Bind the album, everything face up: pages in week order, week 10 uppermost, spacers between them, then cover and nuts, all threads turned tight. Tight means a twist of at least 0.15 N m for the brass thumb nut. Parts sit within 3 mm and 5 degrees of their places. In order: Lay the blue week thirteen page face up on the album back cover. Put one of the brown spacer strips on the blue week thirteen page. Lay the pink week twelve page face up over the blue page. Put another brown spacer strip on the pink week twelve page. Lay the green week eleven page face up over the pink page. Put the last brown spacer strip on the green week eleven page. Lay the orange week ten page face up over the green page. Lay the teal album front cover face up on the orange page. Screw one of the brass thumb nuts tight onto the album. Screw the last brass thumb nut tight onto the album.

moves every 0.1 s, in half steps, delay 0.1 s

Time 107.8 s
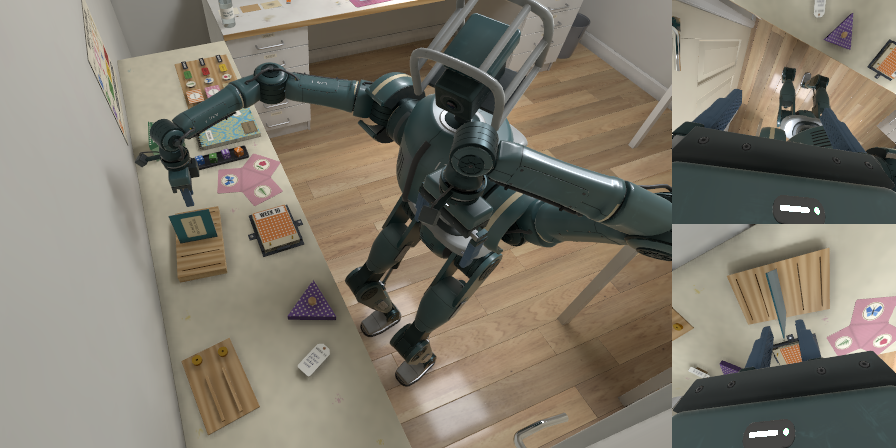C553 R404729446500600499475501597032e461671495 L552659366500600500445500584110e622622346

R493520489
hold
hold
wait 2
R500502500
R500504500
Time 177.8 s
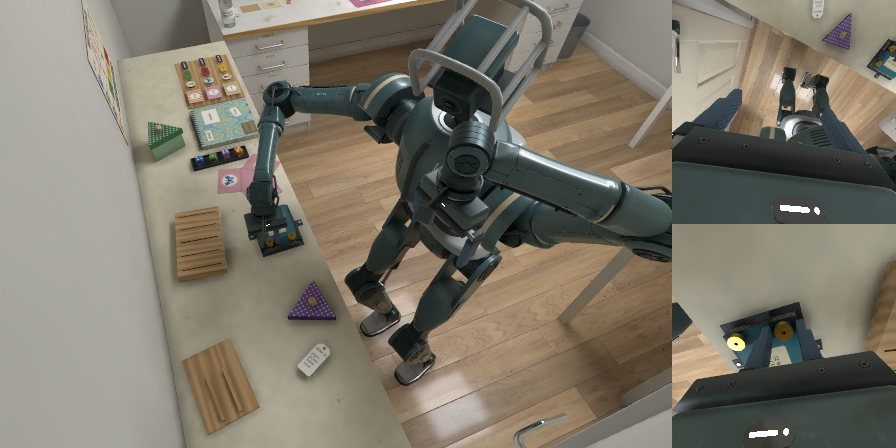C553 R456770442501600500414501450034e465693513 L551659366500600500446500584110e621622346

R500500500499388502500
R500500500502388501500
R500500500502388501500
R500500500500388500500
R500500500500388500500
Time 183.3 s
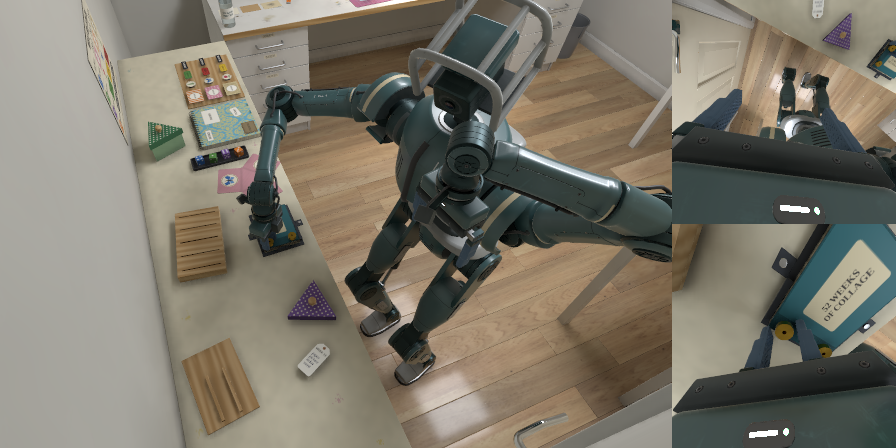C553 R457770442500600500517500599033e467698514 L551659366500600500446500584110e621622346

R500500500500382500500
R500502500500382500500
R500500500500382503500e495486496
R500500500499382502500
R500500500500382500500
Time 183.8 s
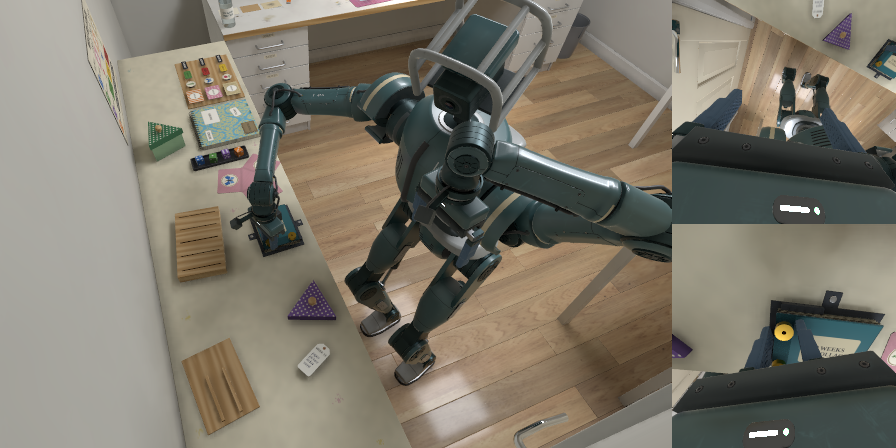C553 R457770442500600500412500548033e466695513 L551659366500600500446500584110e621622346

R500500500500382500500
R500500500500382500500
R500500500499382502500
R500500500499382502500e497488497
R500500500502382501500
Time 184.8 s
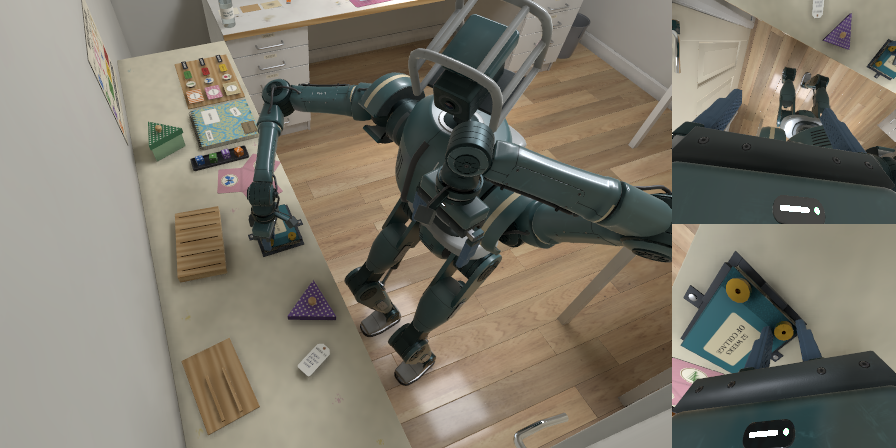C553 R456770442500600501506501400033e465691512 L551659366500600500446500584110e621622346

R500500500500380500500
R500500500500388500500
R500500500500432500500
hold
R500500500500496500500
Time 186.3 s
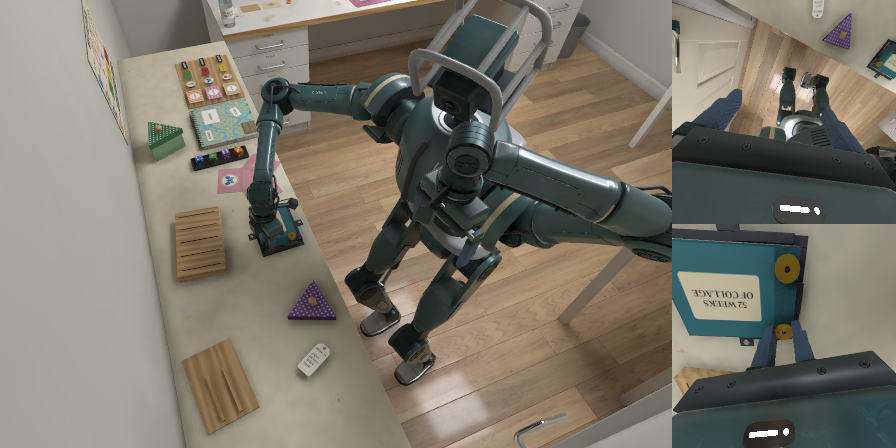C553 R456770442500600500543500410022e465690512 L551659366500600500446500584110e621622346

R502502501500618500500
R502502501500618500500
R500502500500618500500
R500502500498618499500
R500502500498618499500e502504501
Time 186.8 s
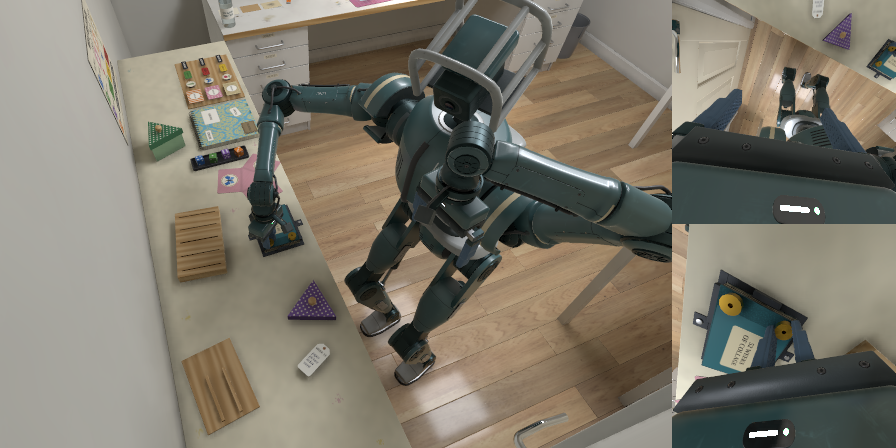C553 R456770442500600500429500429022e465693513 L551659366500600500446500584110e621622346

R500502500500618497500
R500502500498620499500
R500502500498620499500
R500502500500618497500
R500502500500618497500e502506501
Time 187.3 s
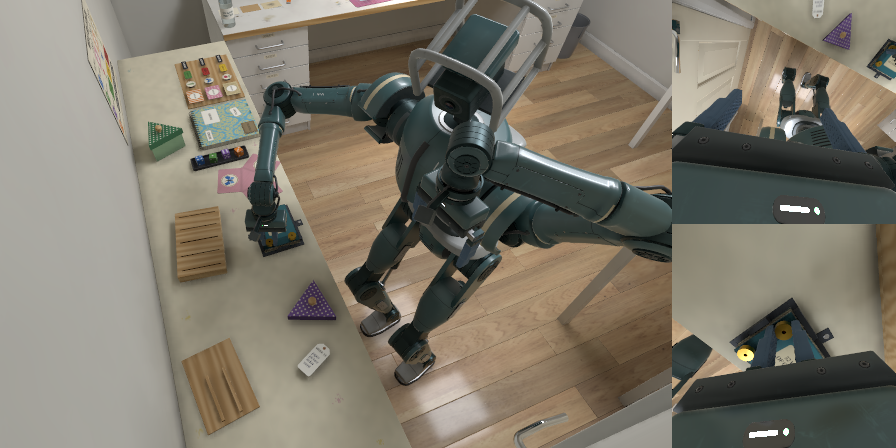C553 R457770442500600500403500523022e466695513 L551659366500600500446500584110e621622346

R500502500498618499500
R500502500498618499500
R500502500500618497500
R500502500498618499500
R500502500498620499500e502504501
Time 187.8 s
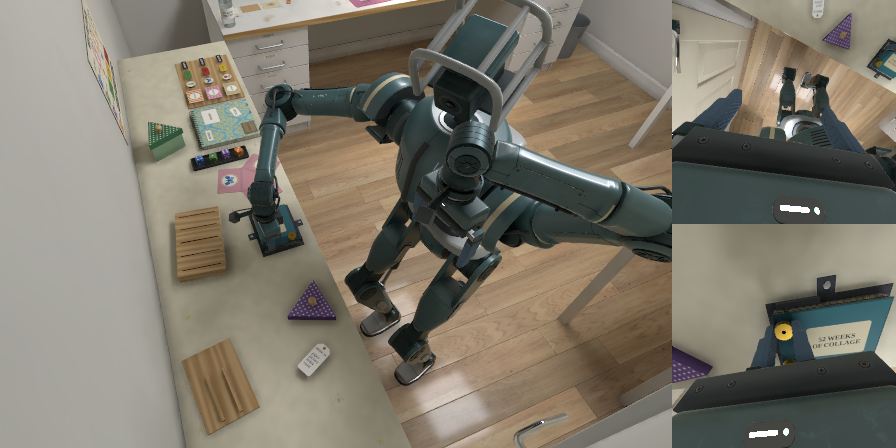C553 R457770442500600500489499599022e467698514 L551659366500600500446500584110e621622346

R500502500498618499500
R500502500498618499500
R500502500498618499500
R500500500498618499500
R500500500498620499500
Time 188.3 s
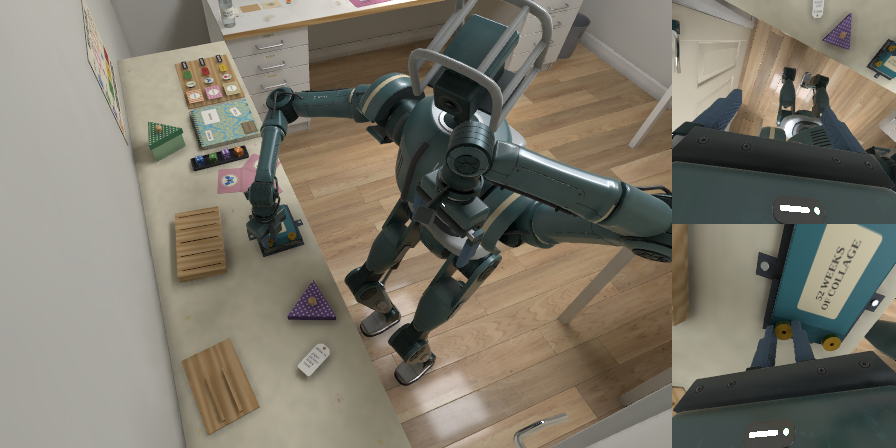C553 R457770442500600501579500562022e468700514 L551659366500600500446500584110e621622346

R500502500498610499500e502504501
R500500500498568499500
R500500500498524499500
hold
hold
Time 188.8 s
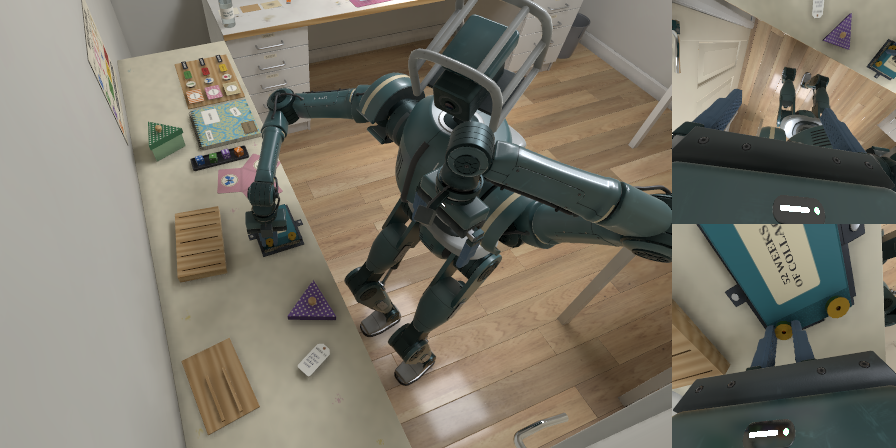C553 R457770442500600500599500513022e468701514 L551659366500600500446500584110e621622346

R500500500500500500511
hold
hold
hold
R500500500500472500500
R500500500500426500500
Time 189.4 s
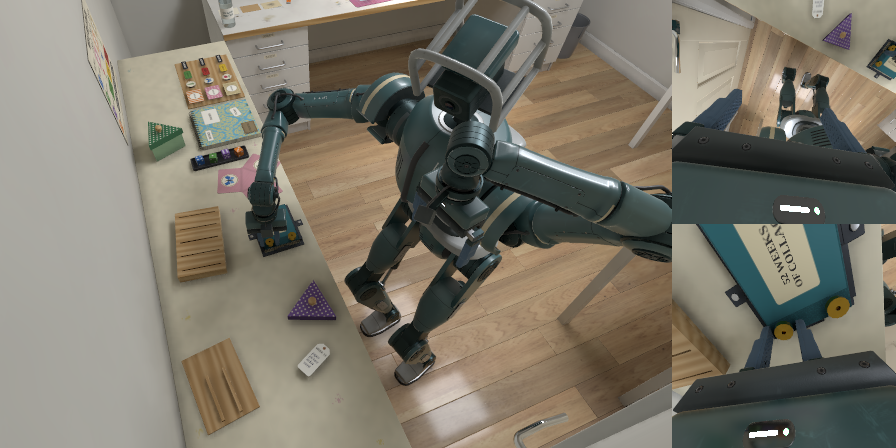C553 R457770442500600500599500516033e468701514 L551659366500600500446500584110e621622346

R500500500500394500500
R500500500500384500500
R500500500500382500500
R500498500499380502500
R500500500499382502500e496484499
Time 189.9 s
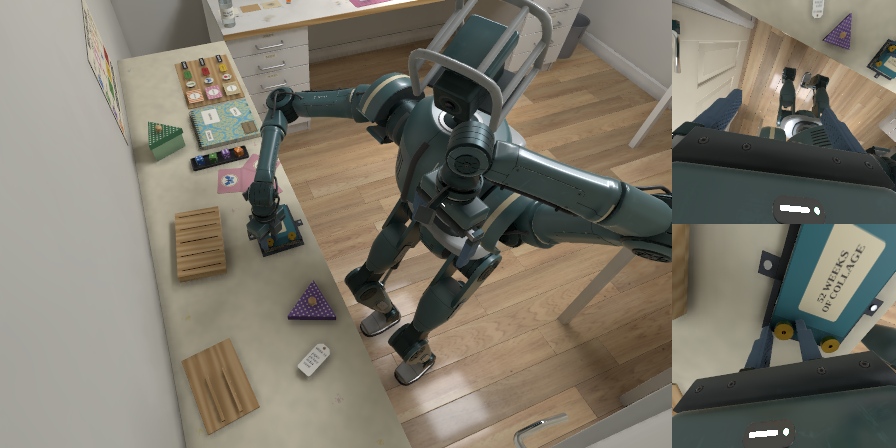C553 R457770442500600500539500592033e467699514 L551659366500600500446500584110e621622346

R500500500502382501500
R498500499502382501500
R500500500500382500500
R502500501500382500500
R500500500499382502500
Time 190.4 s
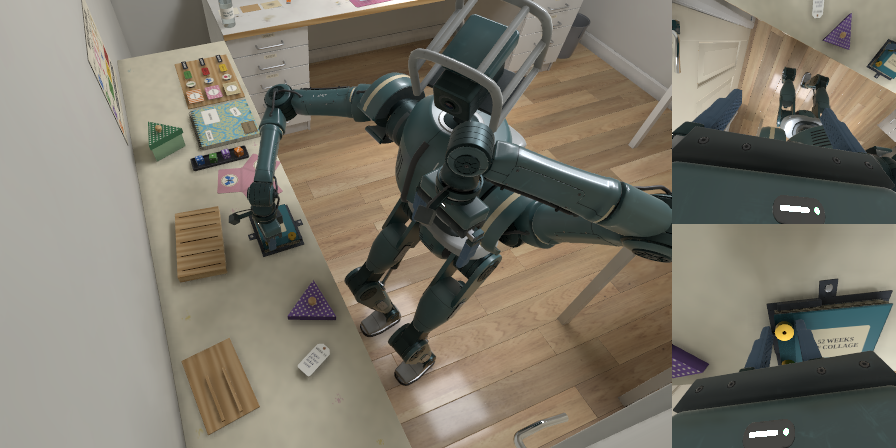C553 R457770442500600501426500567033e466696513 L551659366500600500446500584110e621622346

R500500500499382502500e497488497
R500500500500382500500
R500500500500380500500
R500500500500380500500
R500500500500382500500
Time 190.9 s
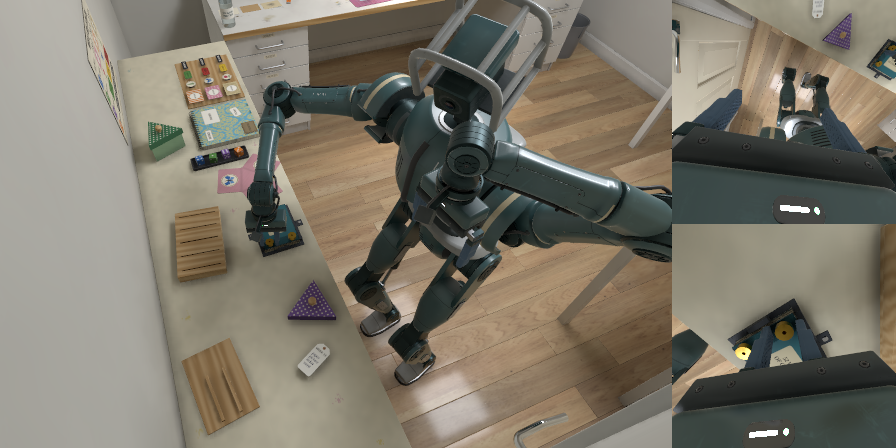C553 R457770442500600500404500472033e466694513 L551659366500600500446500584110e621622346

R500500500500382500500e497490497
R500500500499382502500
R500500500499382502500
R500500500502382501500
R500500500502382501500e497488495
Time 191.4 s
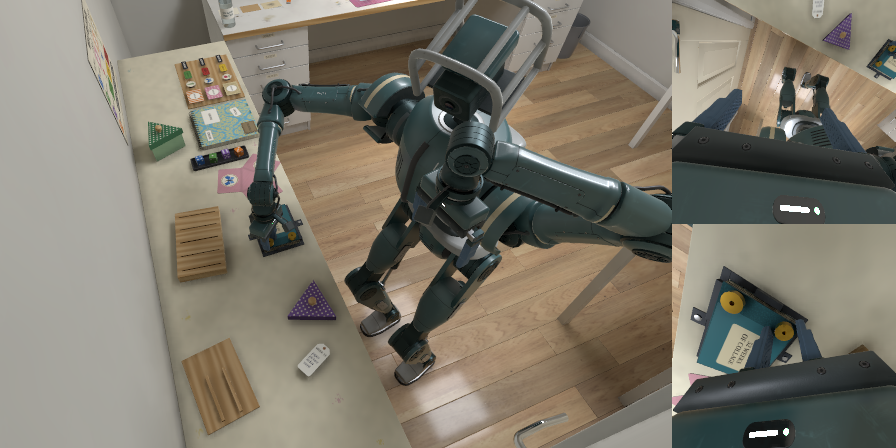C553 R457770442500600500483500401033e465692512 L551659366500600500446500584110e621622346

R500500500500382500500
R501500498500382500500
R500500500500408500500
R500500500500456500500
R500500500500488500500
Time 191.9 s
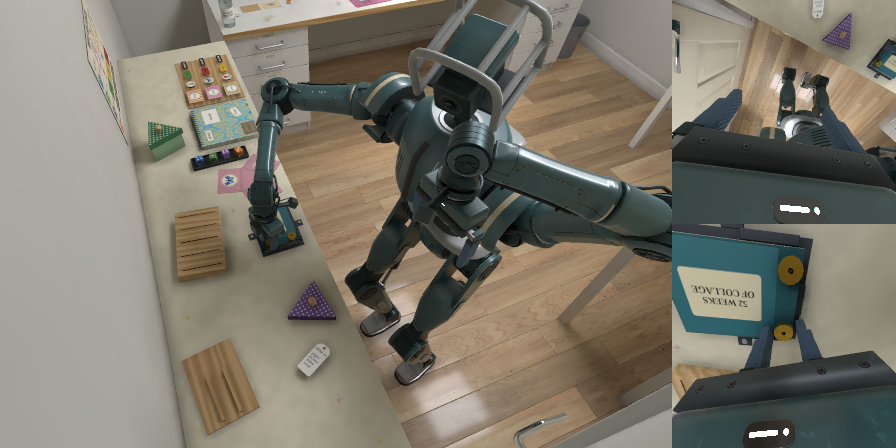C553 R457770442500600500572500430033e465690512 L551659366500600500446500584110e621622346

hold
hold
R500500500500502500467
hold
hold
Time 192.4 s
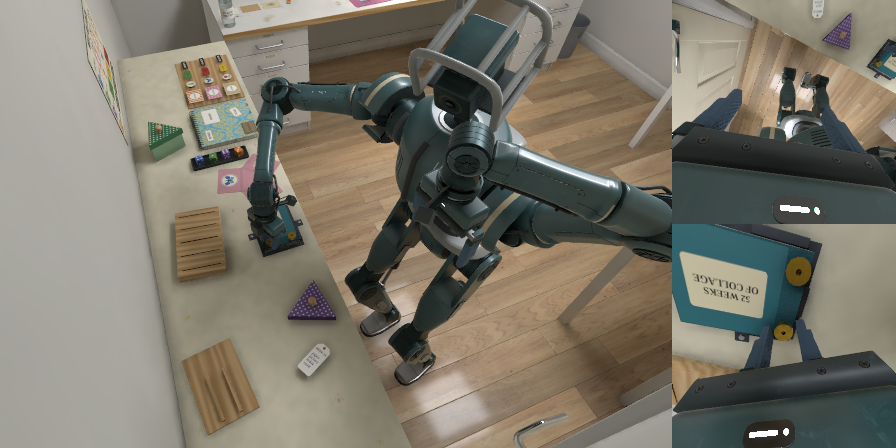C553 R457770442500600500573500431027e465690512 L551659366500600500446500584110e621622346

hold
hold
hold
R500500500500526500500
R500500500500574500500
R500500500500608500500e500502500
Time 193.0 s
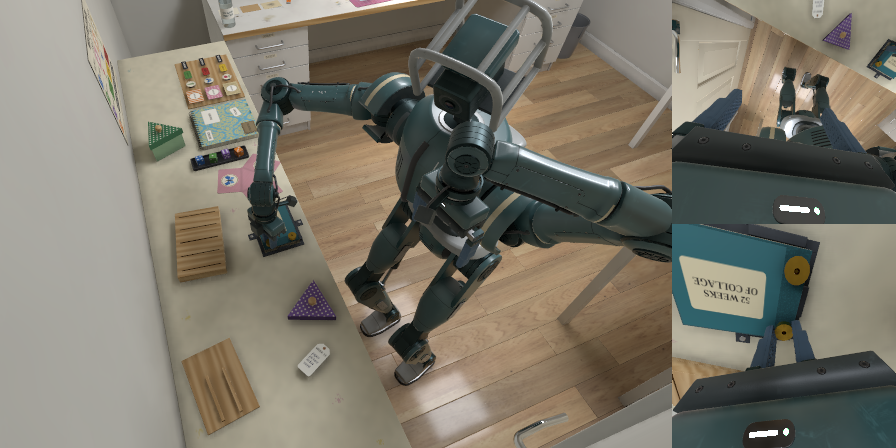C553 R457770442500600501553500415023e465691512 L551659366500600500446500584110e621622346

R500500500500616500500
R500502500498618499500
R500502500498618499500
R500502500500618500500
R500502500500618500500e502506501
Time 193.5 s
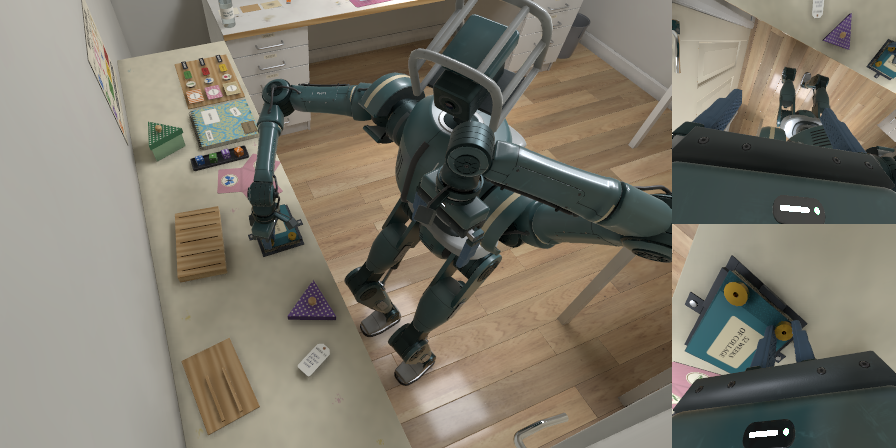C553 R457770442500600500457500410023e465693512 L551659366500600500446500584110e621622346

R500500500498620499500
R499500502498620499500
R499500502500618497500
R500500500501618498500e500502500
R500502500501618498500
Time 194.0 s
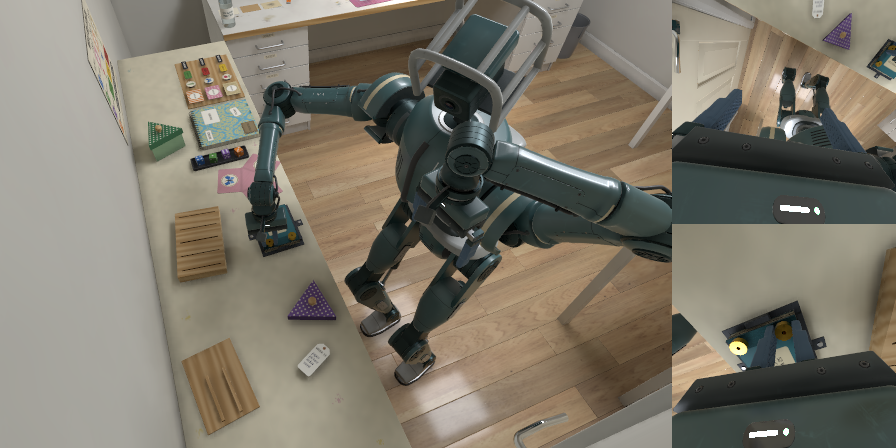C553 R457770442500600500400500500023e466694513 L551659366500600500446500584110e621622346

R498502499500618500500
R500500500500620500500
R500500500498618499500
R500502500498618499500
R500500500500618500500e502504501
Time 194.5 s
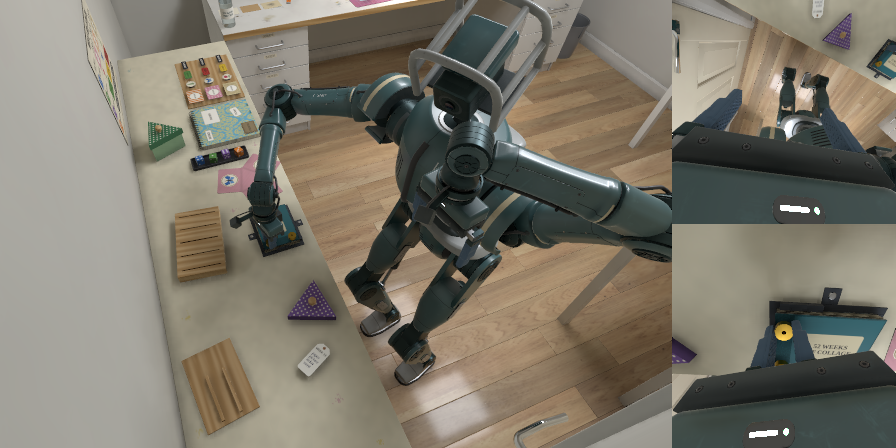C553 R457770442500600500457500590023e467697514 L551659366500600500446500584110e621622346

R500500500498618499500
R500500500498618499500
R500500500500620500500
R500500500500618500500
R500500500498618499500e502504501
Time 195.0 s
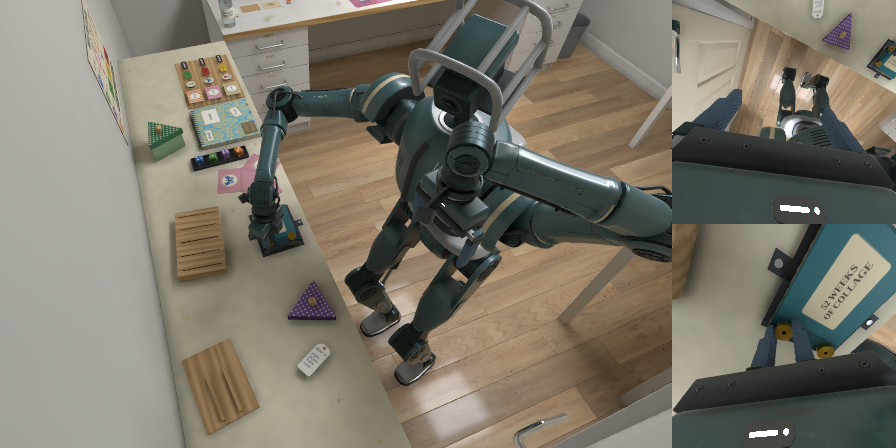C553 R457770442500600500563500578023e468700514 L551659366500600500446500584110e621622346

R500500500498618499500
R500500500500592497500
R500500500501544498500
R500500500500512500500
hold
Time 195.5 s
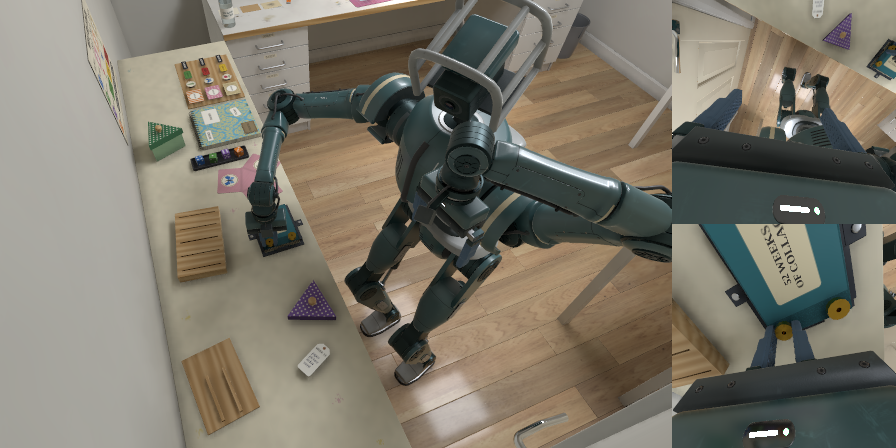C553 R457770442500600501599500513022e468701514 L551659366500600500446500584110e621622346

hold
R500500500500498500511
hold
hold
hold
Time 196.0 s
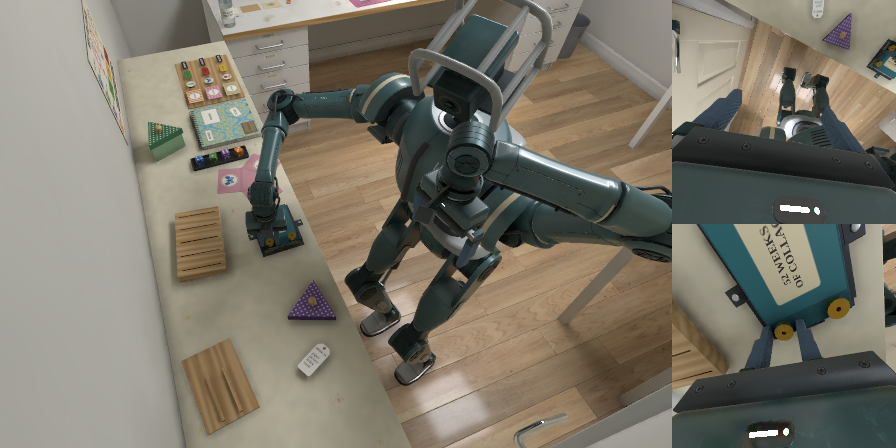C553 R457770442500600501599500514033e468701514 L551659366500600500446500584110e621622346

R500500500500474500500
R500500500500426500500
R500498500500394500500
R500498500500384500500
R500500500500382500500e496486499
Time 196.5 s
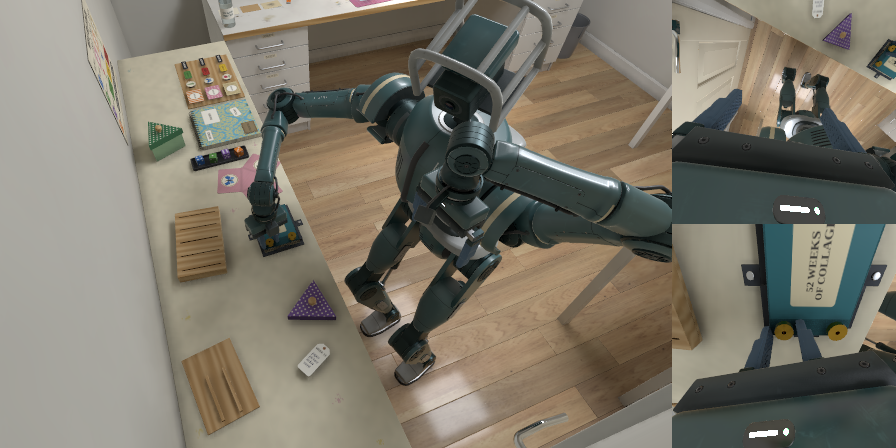C553 R457770442500600500567500574033e467700514 L551659366500600500446500584110e621622346

R500500500500382500500
R500500500499382502500
R500500500499382502500
R500500500502382501500
R500500500502380501500e495486496
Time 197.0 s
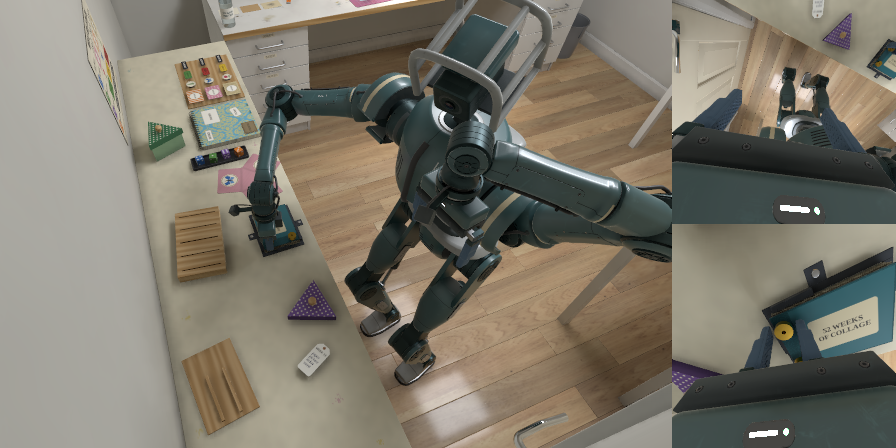C553 R457770442500600500462500593033e467697514 L551659366500600500446500584110e621622346

R500500500500380500500
R500500500500382500500
R500500500499382502500
R500500500499382502500
R500500500500382500500e497490497
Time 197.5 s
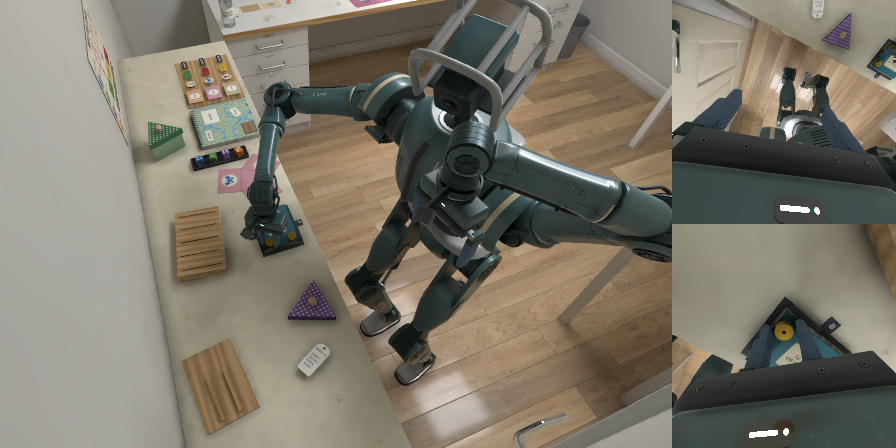C553 R457770442500600500400500506033e466695513 L551659366500600500446500584110e621622346

R500500500500382500500
R500500500500382500500
R500502500502382501500
R498500499499382502500e495484493
R500498500500382500500
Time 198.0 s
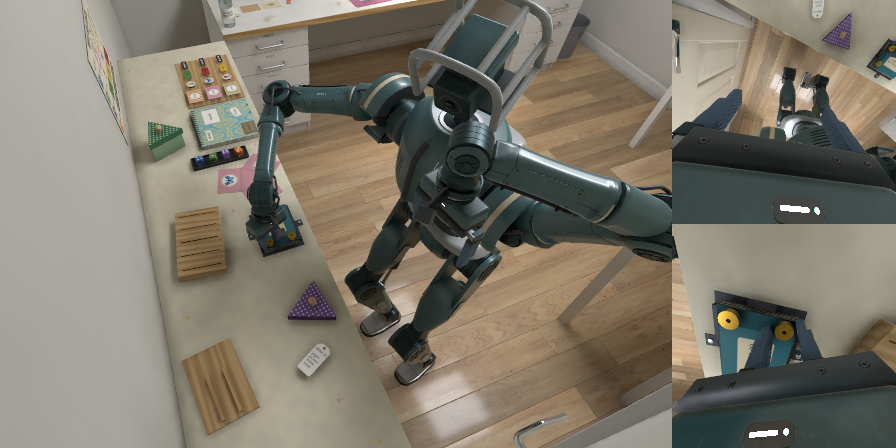C553 R456770442500600500452500413033e465692512 L551659366500600500446500584110e621622346

R502500501500382500500
R501500498500382500500
R500500500499382502500
R500500500499382502500
R500500500502408501500
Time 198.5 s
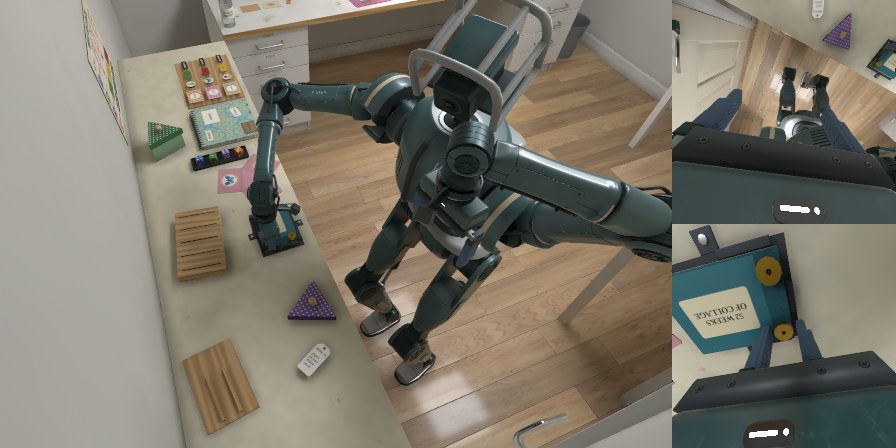C553 R457770442500600500565500424033e465690512 L551659366500600500446500584110e621622346

R500500500502456501500
R500500500500488500500
hold
hold
R500500500500502500467
hold
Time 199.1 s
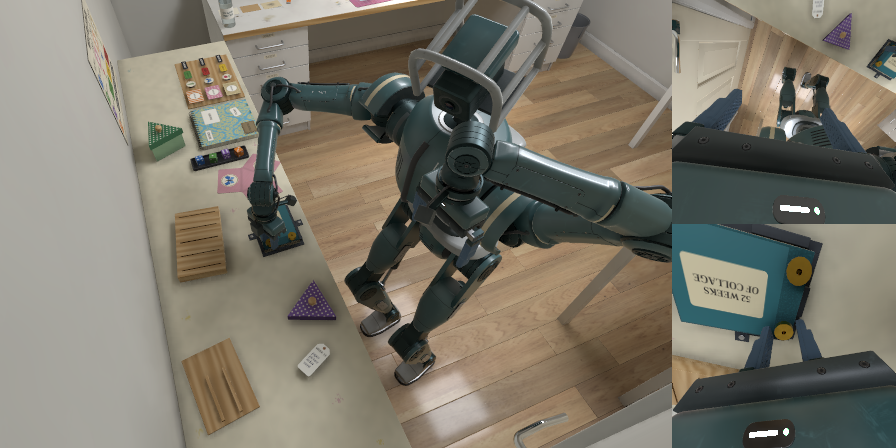C553 R457770442500600500573500432033e465690512 L551659366500600500446500584110e621622346

hold
hold
R500502500500524500500
R500502500500568500500
R499502502500598500500e500500500
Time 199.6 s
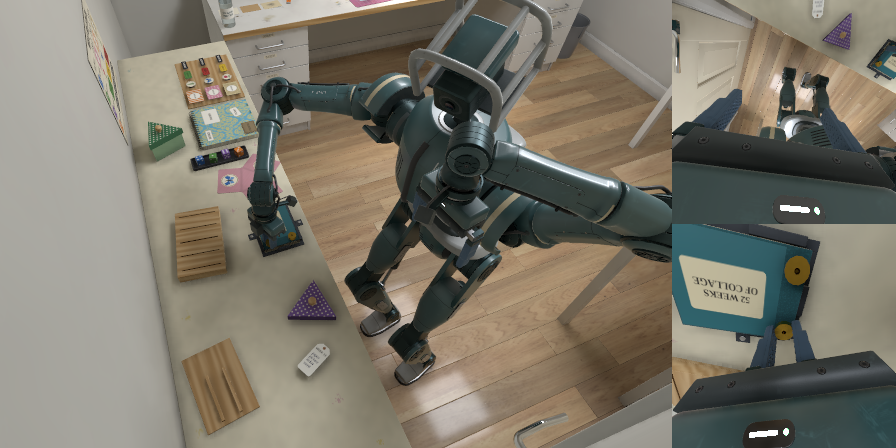C553 R457770442500600500562500422023e465690512 L551659366500600500446500584110e621622346

R499502502501608498500
R499502502500608497500
R500502500500608500500
R500502500500608500500
R500502500500608500500
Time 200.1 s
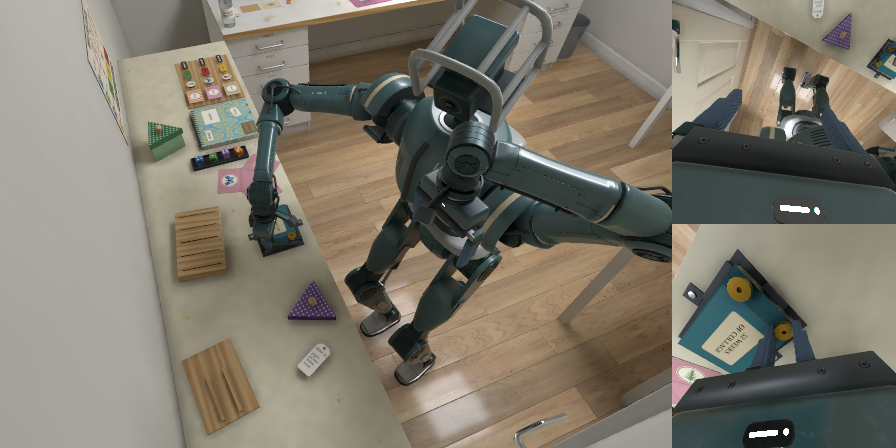C553 R456770442500600501466500406023e465692512 L551659366500600500446500584110e621622346

R500502500500608500500
R500502500498608499500e502504501
R500502500498610499500
R500502500501610498500
R500502500501608498500
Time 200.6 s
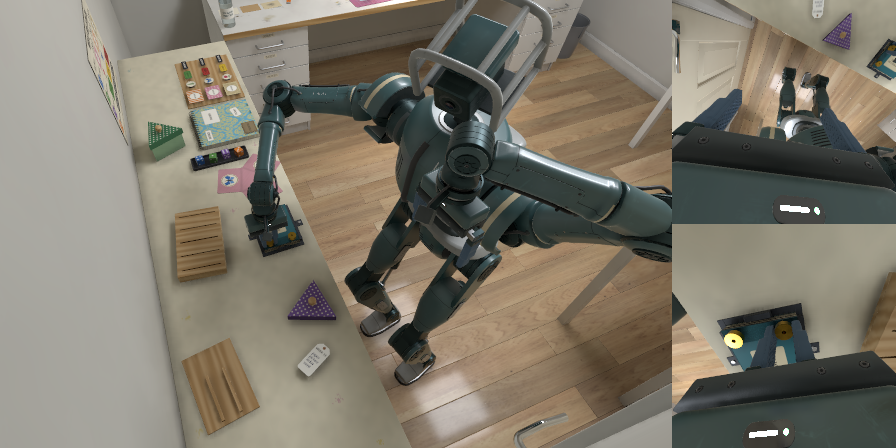C553 R457770442500600500402500481023e466694513 L551659366500600500446500584110e621622346

R500502500498608499500
R500502500498608499500
R500502500498608499500e502504501
R500502500498608499500
R500502500498608499500
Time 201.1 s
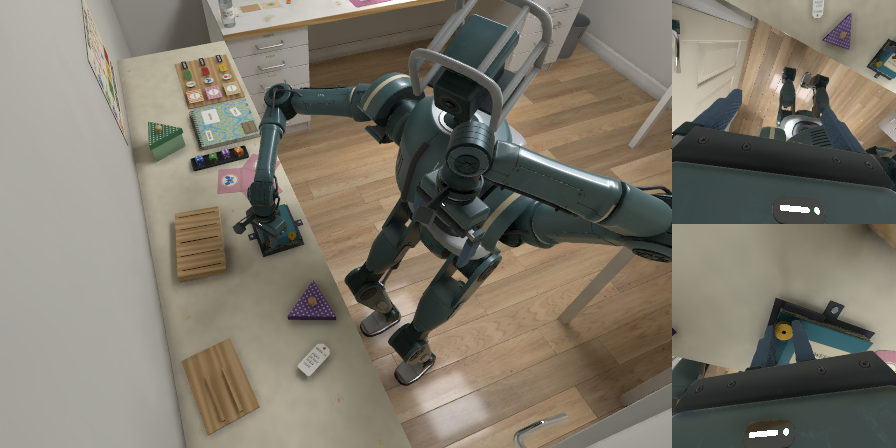C553 R457770442500600500433500574023e466696513 L551659366500600500446500584110e621622346

R500502500498600499500
R500502500498584499500
R500502500498568499500
R500502500498554499500
R500502500498536499500
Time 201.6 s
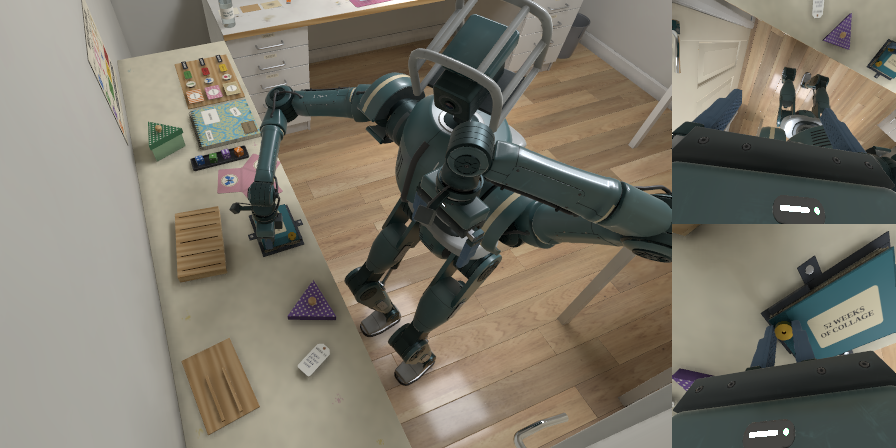C553 R457770442500600500506500600023e467698514 L551659366500600500446500584110e621622346

Re498494499
hold
R500502500500502500500
hold
hold
